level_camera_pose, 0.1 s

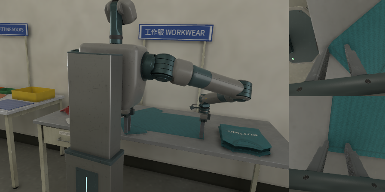R 427 551 1296, 0 100 0, 29 0 96, 40. L -96 550 1319, 0 100 -1, 30 0 96, 40. Base. Camera 1375, 1 22 98, 100 -5 0
R607638574500600500529500596040 L476638580500600499530500596040 B500500500

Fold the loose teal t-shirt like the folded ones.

R607639574 L476639580
